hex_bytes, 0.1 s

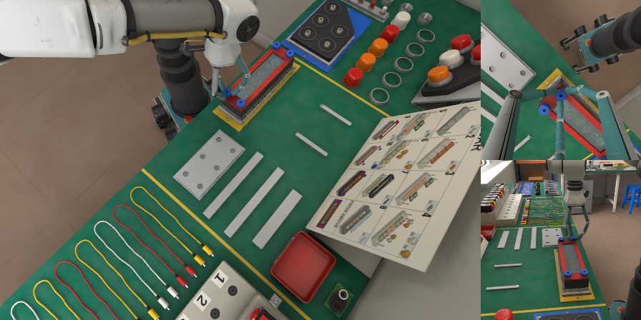R -44 619 443, 0 100 0, 42 0 91, 20, tips 0 -16 199, 14 7 200, -16 7 200. Base. Camera 1483, -1 93 36, 100 1 0

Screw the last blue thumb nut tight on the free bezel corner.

800800800803801818E398007E780D82780080D7D880D80D800800800
